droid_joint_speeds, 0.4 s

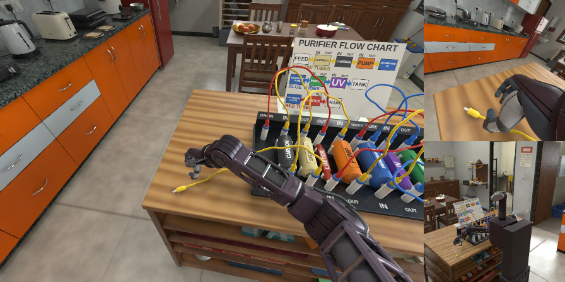R joints 52 11 -66 92 47 -62 43, 475 151 96, -23 32 -92, 84 54 -2, 15, tips 14 20 91, 14 59 91, 5 36 62, -8 34 55, -18 33 50. Torso joints 744. Base. Head 10 46. Camera 131 13 607, 69 12 -72, 18 -98 0

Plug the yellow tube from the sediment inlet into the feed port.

[-0.12, -0.02, -0.12, -0.21, -0.07, 0.27, -0.07, 0.81, 0.000, 0.000, 0.000, 0.000, 0.000, 0.000, 0.000, 0.000, 0.000, 0.000, 0.000, 0.000, 0.000, 0.000, 0.000, -0.002, 0.000, 0.000, 0.000, 0.00, 0.00]
